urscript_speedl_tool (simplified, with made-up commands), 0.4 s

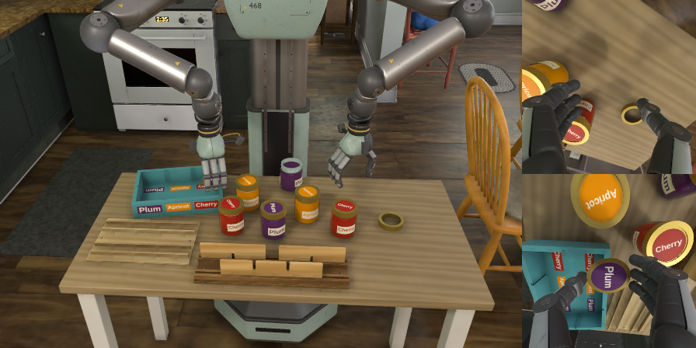R -151 780 1167, 1 100 -4, 25 -4 -97, 62, tips 0 -41 145, 23 37 147, 0 39 147, -23 38 147. L 255 783 1176, -2 100 0, 95 2 32, 84, tips 0 52 145, 23 -50 147, 0 -50 147, -23 -49 146. Base. Camera 1703, -1 55 84, 100 2 0

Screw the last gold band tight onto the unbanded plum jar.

right: speedl(in_tool([0.228, -0.033, -0.041, -0.01, 0.01, -0.62]), a=5)
right: rq_move(134)
right: set_thumb([0.000, 0.000, 0.000])
right: set_index([0.000, 0.000, 0.000])
right: set_middle([0.000, 0.000, 0.000])
right: set_ring([0.000, 0.000, 0.000])
left: speedl(in_tool([-0.187, 0.138, 0.021, 0.03, 0.00, -0.28]), a=5)
left: rq_move(84)
left: set_thumb([0.000, 0.000, 0.000])
left: set_index([0.000, 0.000, 0.000])
left: set_middle([0.000, 0.000, 0.000])
left: set_ring([0.000, 0.000, 0.000])
set_base([0.000, 0.000, 0.000])
